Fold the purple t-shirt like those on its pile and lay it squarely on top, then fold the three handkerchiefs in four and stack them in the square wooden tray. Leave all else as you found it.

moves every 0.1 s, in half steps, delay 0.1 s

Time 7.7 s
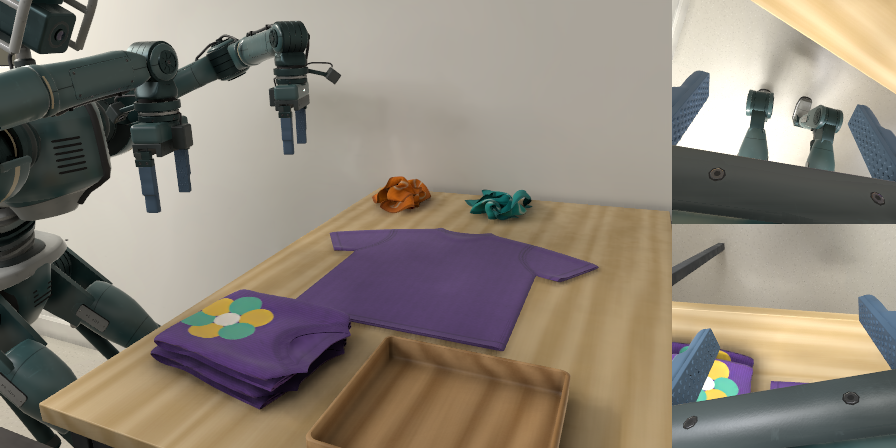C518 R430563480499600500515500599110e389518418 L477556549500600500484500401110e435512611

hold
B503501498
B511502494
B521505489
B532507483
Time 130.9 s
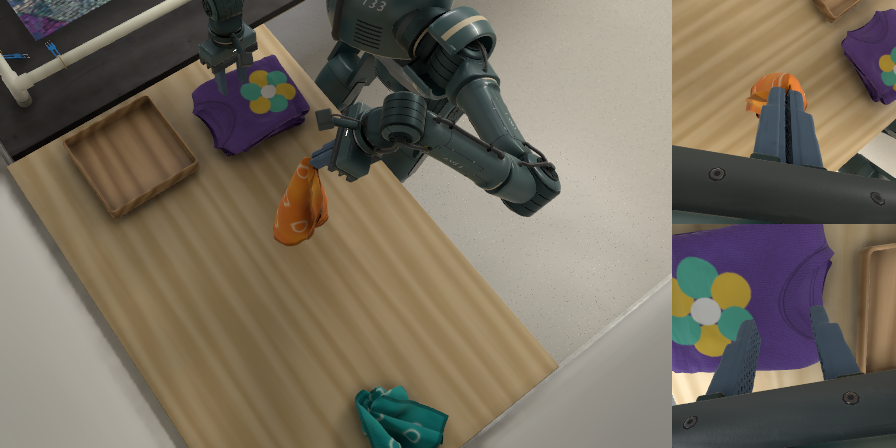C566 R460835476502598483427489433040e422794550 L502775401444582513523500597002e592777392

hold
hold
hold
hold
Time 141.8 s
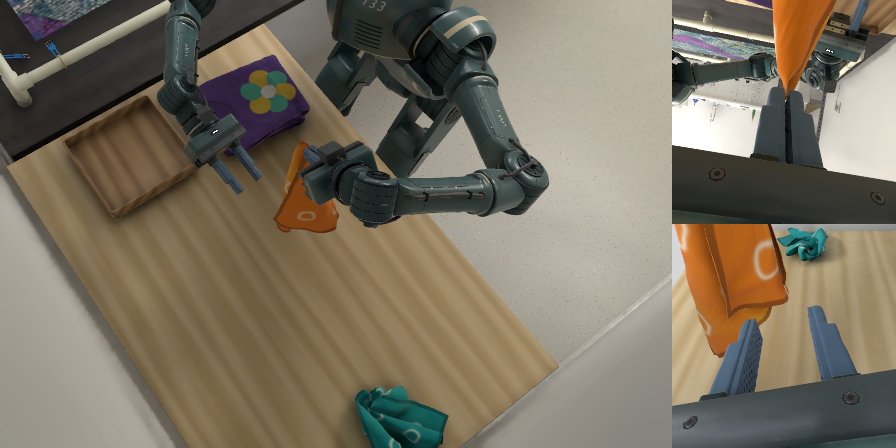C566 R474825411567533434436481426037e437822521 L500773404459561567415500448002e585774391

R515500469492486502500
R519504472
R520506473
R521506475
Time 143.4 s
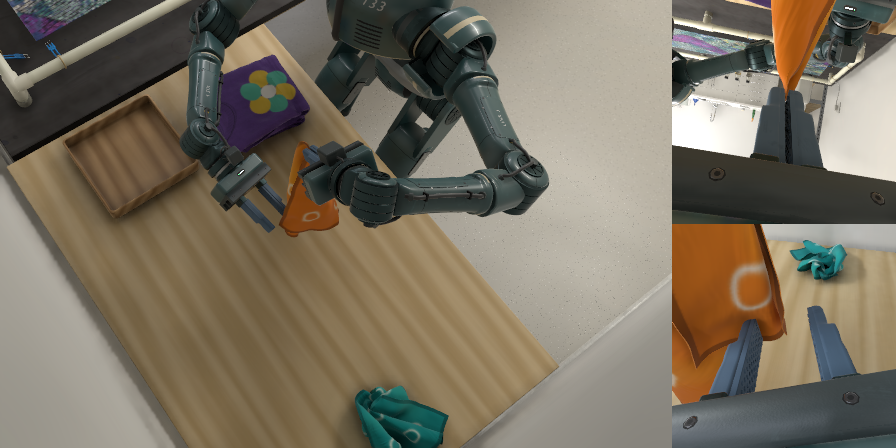C566 R488831396571531437441478423037e449823506 L500773404459561567415500448002e585774391

hold
hold
hold
hold
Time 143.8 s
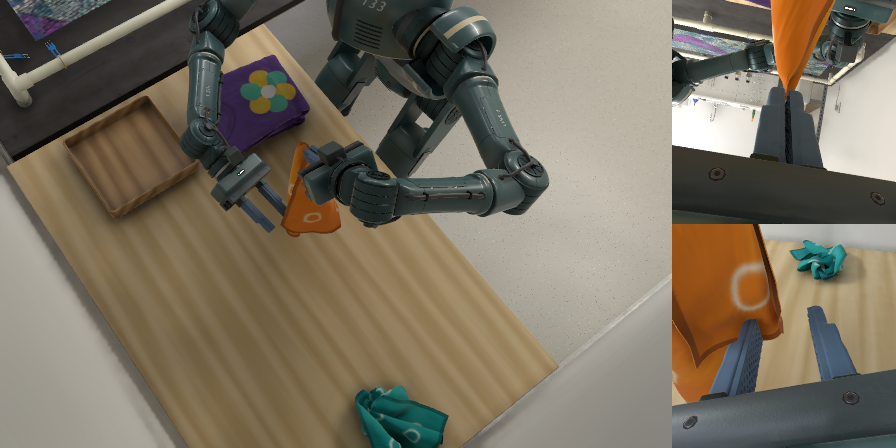C566 R488831396571531437441478423037e449823506 L500773404459561567415500448002e585774391

hold
hold
hold
hold
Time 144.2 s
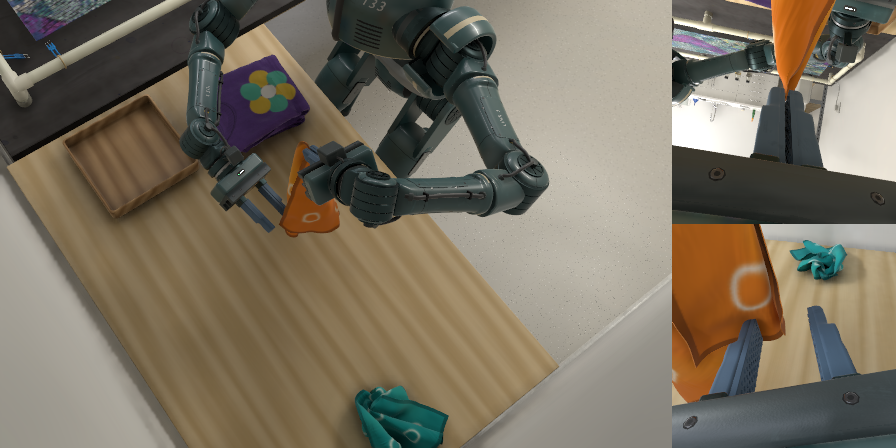C566 R488831396571531437441478423037e449823506 L500773404459561567415500448002e585774391

hold
hold
hold
hold
R484492520502502499500
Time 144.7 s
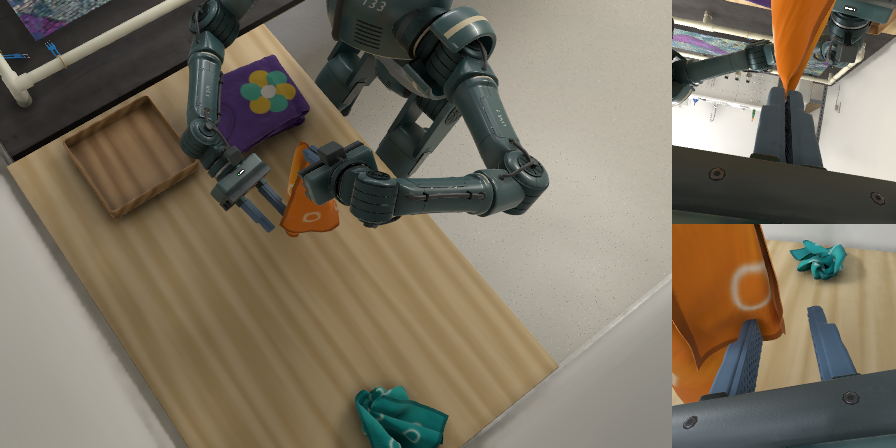C566 R488831396571531437441478423037e449823506 L500773404459561567415500448002e585774391

R467482540502506499500
R459480550504508498500
R466484546504506498500
R473488535504506498500 L502500499
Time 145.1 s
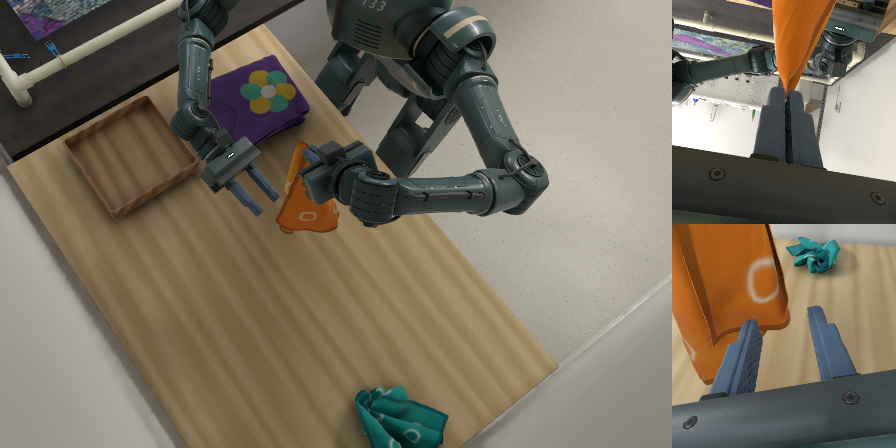C566 R480827406568532434437480425037e441823516 L500773404459561567415500448002e585774391

R480492527504508498500
R488496520505516497500
R494498514506522494497
R501500515507526492500
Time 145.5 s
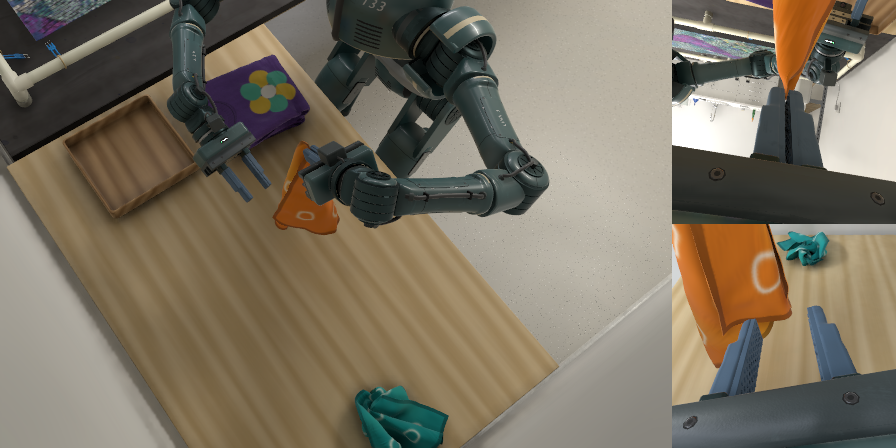C566 R477826410561533428428485432034e436823523 L500773404459561567415500448002e585774391

R507502517509528491500
R510500519509528491500
R516500521507526492497
R522502524506526490500
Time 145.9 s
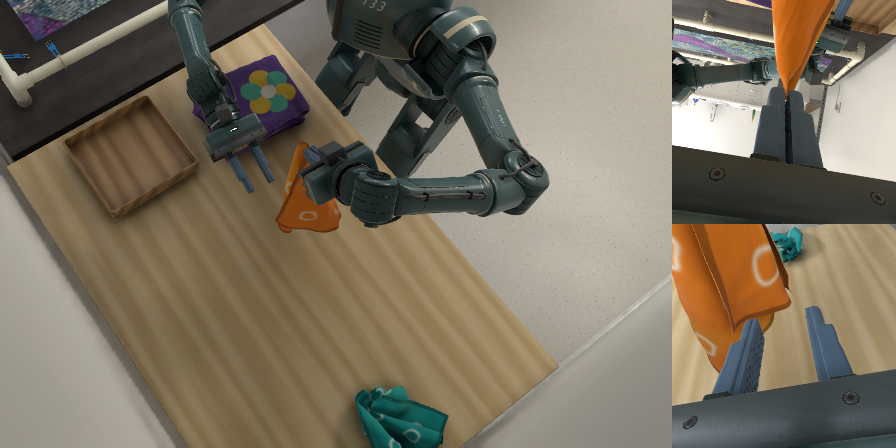C566 R479826414547534419415493448031e431818530 L500773404459561567415500448002e585774391

R525504525508526489500
R528506526509526491500
R529506525509528491497e516544505
R532506526507528492500
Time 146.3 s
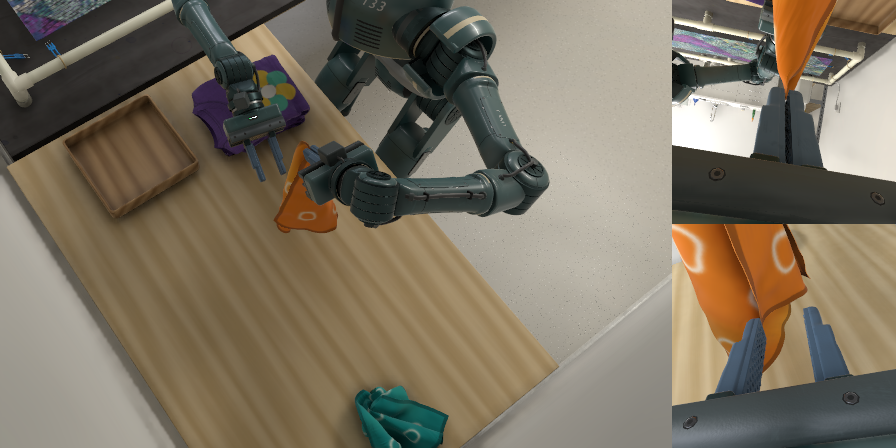C566 R486827420533536413406501465028e432823533 L500773404459561567415500448002e585774391

R531504524507526492500
R519504515503518494500
R506502506
hold
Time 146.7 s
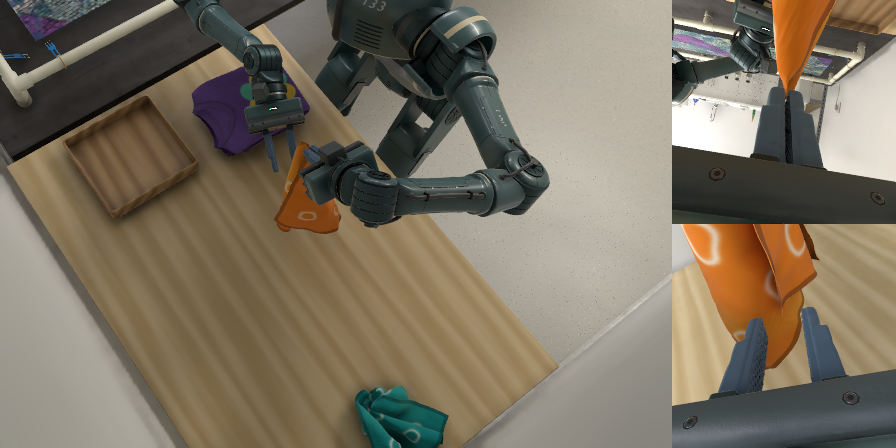C566 R490828423523537410403506478028e436830532 L500773404459561567415500448002e585774391

hold
hold
hold
hold
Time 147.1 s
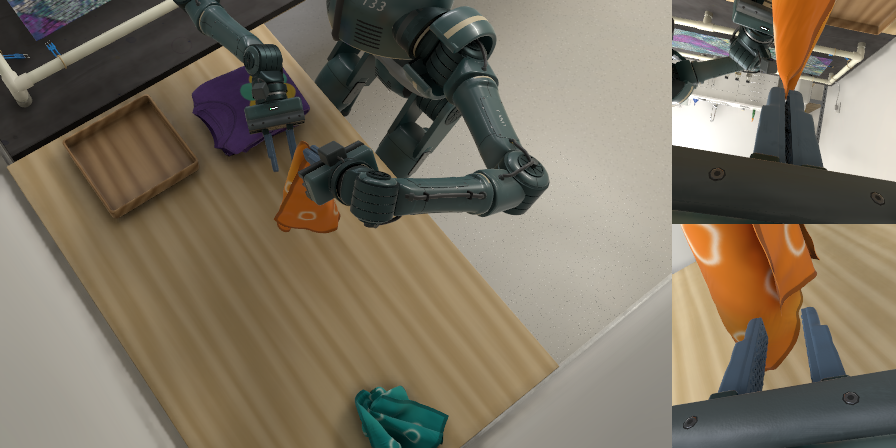C566 R490828424523537410403506477028e436831532 L500773404459561567415500448002e585774391

hold
hold
hold
hold
R502506487500500500497
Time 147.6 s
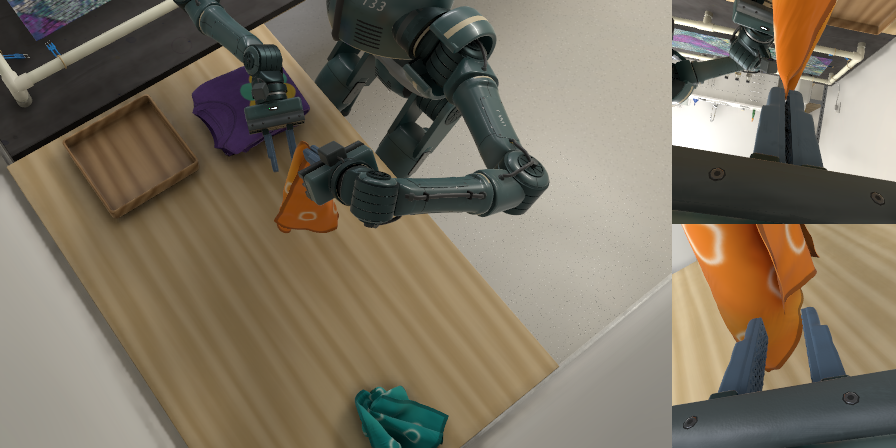C566 R490828424523537410403506477028e436830532 L500773404459561567415500448002e585774391

R507510476
R508514473
R507514476500500500497
R507512476
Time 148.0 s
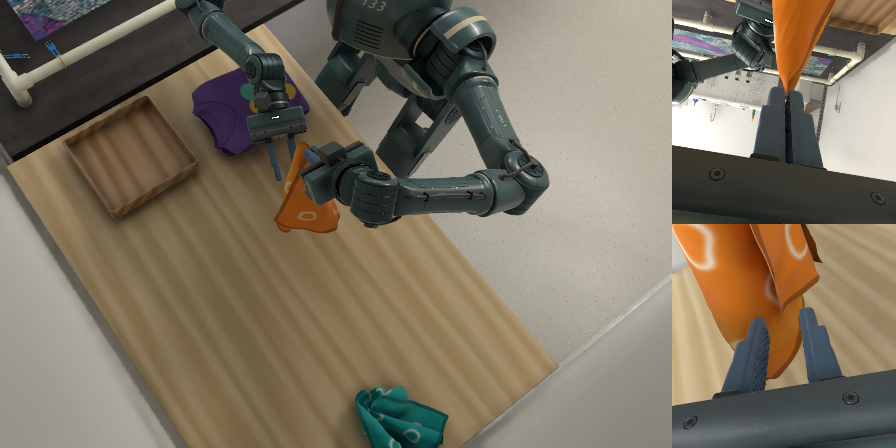C566 R491831418523537410403506477022e439832528 L500773404459561567415500448002e585774391

R508510477
R506512477
R506512477
R506510477
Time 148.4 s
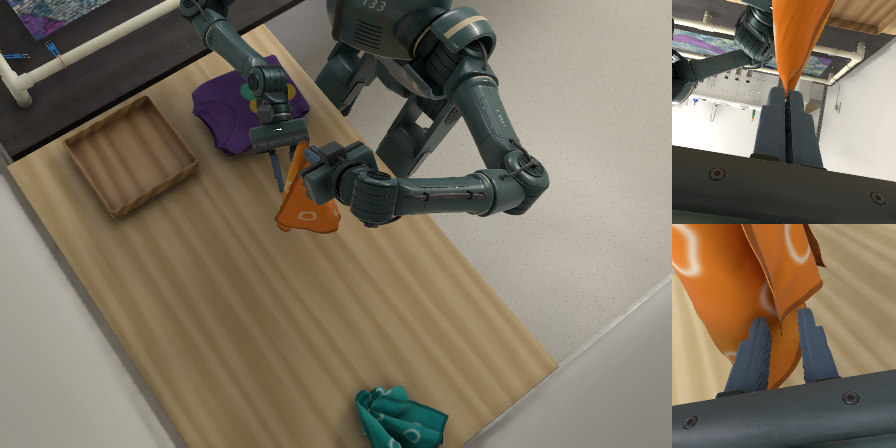C566 R493833413523537410403506477022e441833524 L500773404459561567415500448002e585774391

R506508477
R504506482e506494486
R503504489
R502502495
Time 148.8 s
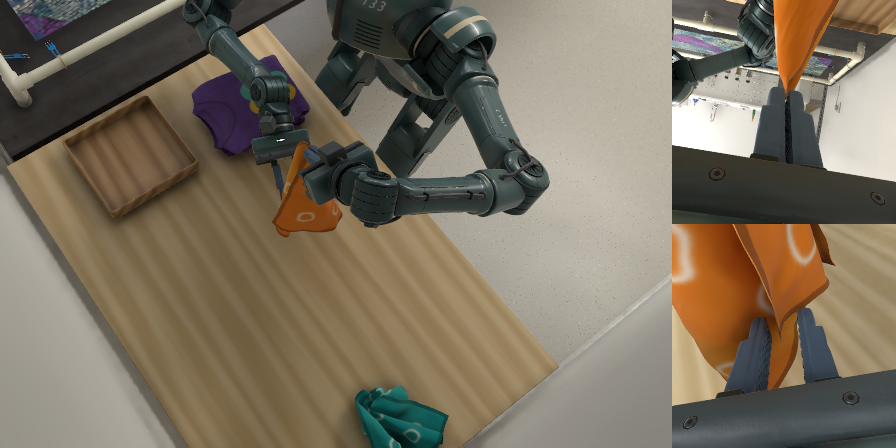C566 R493834409523537410403506477022e443832522 L500773404459561567415500448002e585774391

hold
hold
R500500500500500500492
hold
hold
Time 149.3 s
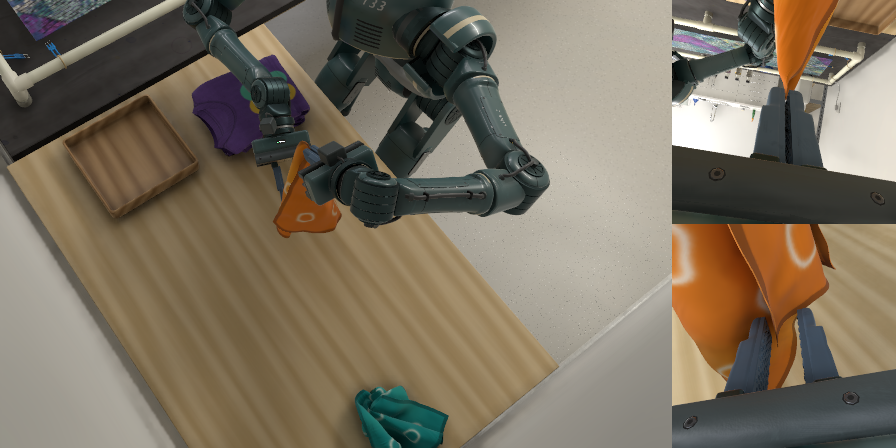C566 R494835409523537410403506477017e443832521 L500773404459561567415500448002e586774391

hold
R500500500500500500494
hold
R500500500500500500493
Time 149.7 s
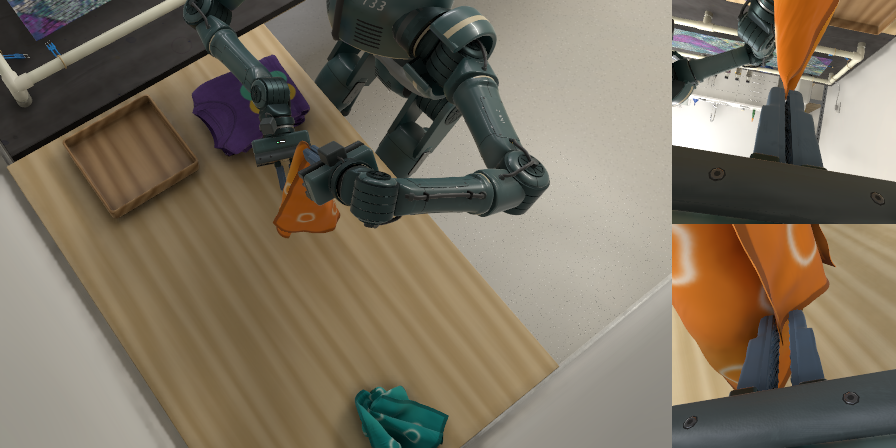C566 R494835409523537410403506477007e443832521 L500773404459561567415500448002e586774391

hold
hold
hold
hold
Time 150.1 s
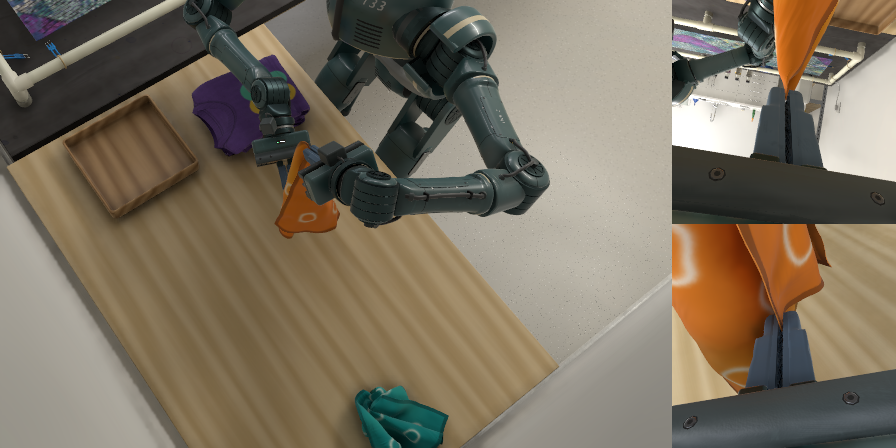C566 R494835409523537410403506477002e443832521 L500773404459561567415500448002e586774391

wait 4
R488492511507498505500 L500504491
R476484520514494513500 L502510483499498503500
R473480521517492516500 L503514480498498505500
R475480520517492514500 L505514479498498505500
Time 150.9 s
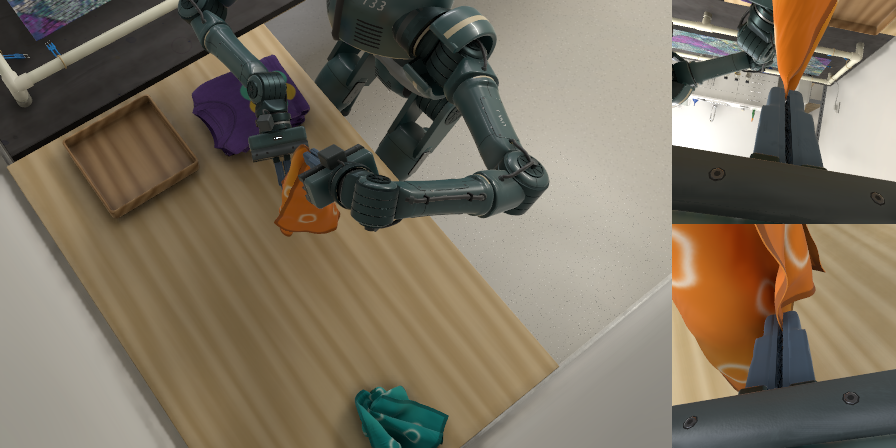C566 R490832412523544413403502475002e438824521 L500774401457561567415498447002e586775391

R475480520517492514500 L502512478498498505500
R473480521516492517500 L502514478498498505500
R476478520516492517500 L503514480498498505500
R477478517517492514500 L503514480498498505500
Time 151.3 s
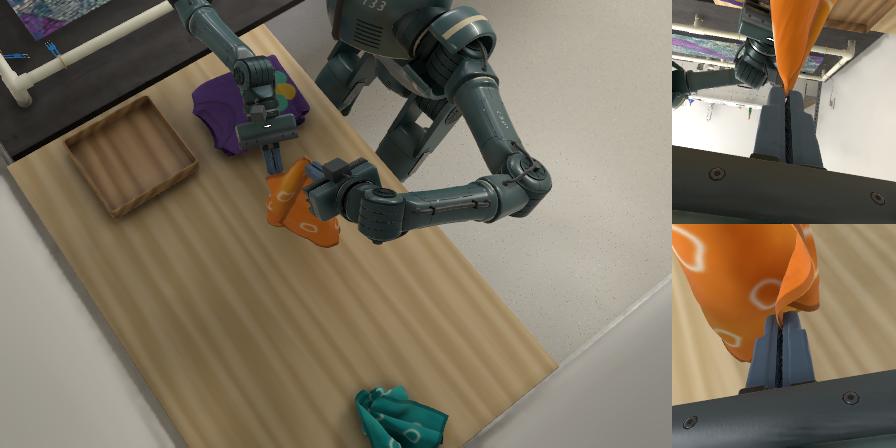C566 R485829416523555420405495470002e434815522 L501777398454560566416495446002e587776391

R476478515517494514500 L501514481498498505500
R476478515515494515500 L501514481498498505500
R480476513516492517500 L501514481498498505500
R482476512517492516500 L501516481498498505500
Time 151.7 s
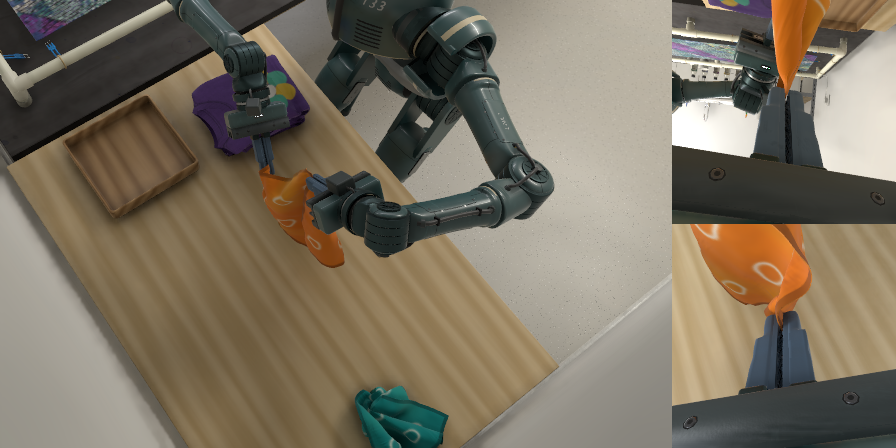C566 R480824419520568429408488463002e431803521 L501780393451559564417490445002e589779391

R483476511517492516500 L501516481500498504500
R482476509515492515500 L500516484500496504500
R484474509515496515500 L500516484498498505500
R483472507514498517500 L499518482498498505500
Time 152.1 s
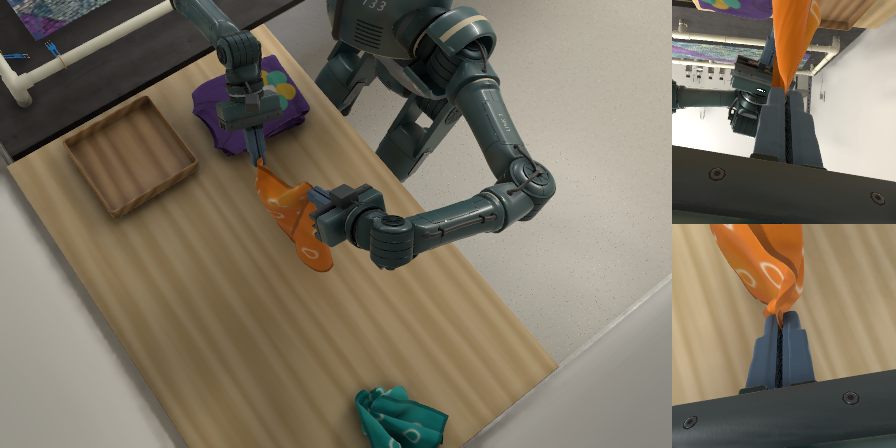C566 R476818422515578439412482456002e432794518 L502784389447557563418487444002e591780391

R483470507515500519500 L500520479498498505500
R483468507514500517500 L500522479498496505500
R482464505514500517500 L499524480498496505500
R482462505514500517500 L499524480498498505500
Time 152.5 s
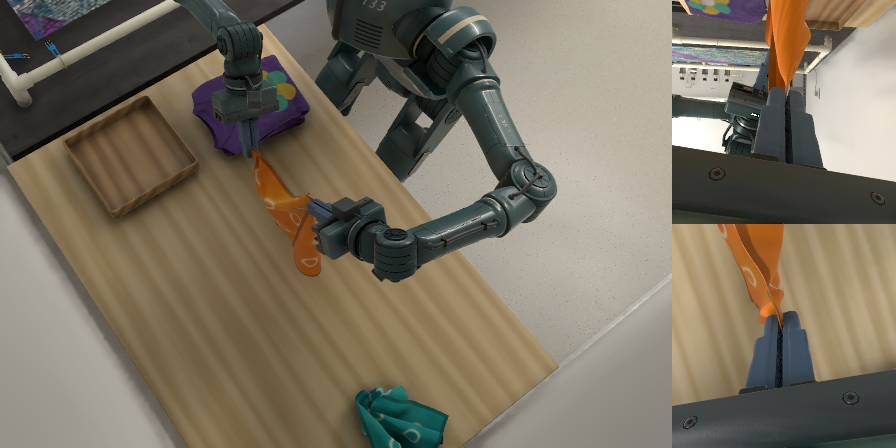C566 R472811423505585447415476454002e434784515 L502788385444555561420483442002e592782391

R484462504515500519500 L498524479498498505500
R484464504515500519500 L499524480
R486468503514500517500 L499522482500498504500
R488470504514500517500 L499520485498498505500
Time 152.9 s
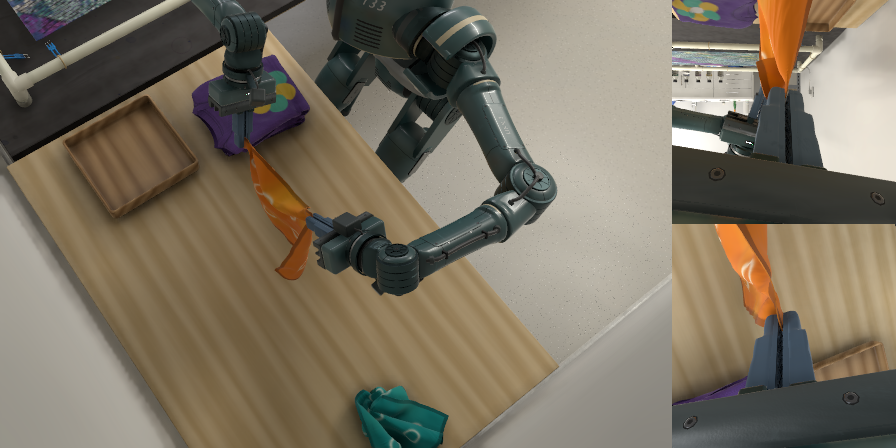C566 R469803424493590457419470450002e439774511 L501793381441554560421480442002e592784391

R490472503514500517500 L500516487498496505500
R492478502514500517500 L499514489498496505500
R494486501514500517500 L500510491498498505500
R496490500511500517500 L500506496
